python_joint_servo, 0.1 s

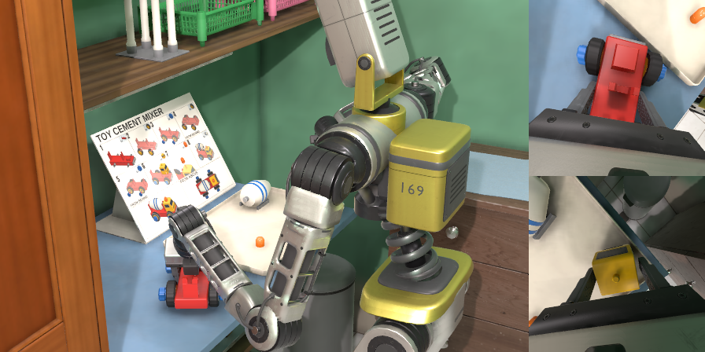R joints 92 81 -122 119 -119 61 78, 355 -380 42, 18 -11 -98, -50 -86 0, 74. L joints 8 15 -14 114 -143 93 -35, 412 116 34, 25 -43 -87, -87 -49 0, 70. Torso joints 392. Base. Camera -505 1361 913, 47 -79 -38, -86 -50 -1
right.servo_j([1.600, 1.418, -2.122, 2.084, -2.078, 1.063, 1.366])
right.gripper.move(0.074)
left.servo_j([0.140, 0.264, -0.246, 1.983, -2.499, 1.615, -0.605])
left.gripper.move(0.070)
torso.move(0.392)
base.move(0.000, 0.000, 0.000)

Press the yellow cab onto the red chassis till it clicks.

right.servo_j([1.602, 1.418, -2.122, 2.085, -2.077, 1.064, 1.365])
left.servo_j([0.137, 0.264, -0.245, 1.982, -2.498, 1.608, -0.609])
left.gripper.move(0.060)
